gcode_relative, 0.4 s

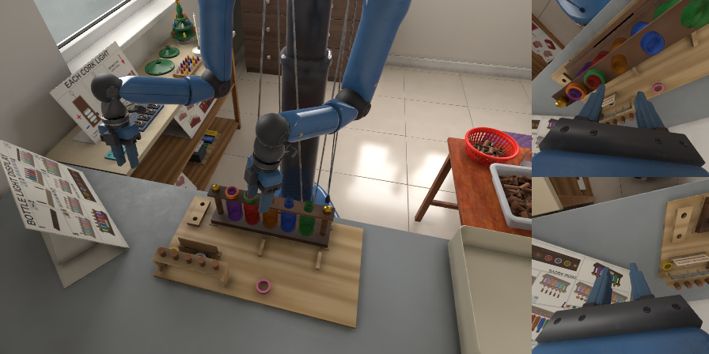R 399 -429 197, 21 1 -98, -1 100 0, 33. L 432 -20 182, 14 -15 -98, 71 71 0, 53. Base. Camera 936 157 855, -65 -20 -74, -26 96 -3

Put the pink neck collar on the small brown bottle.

T2 G91 G1 X72.1 Y28.9 Z-54.2
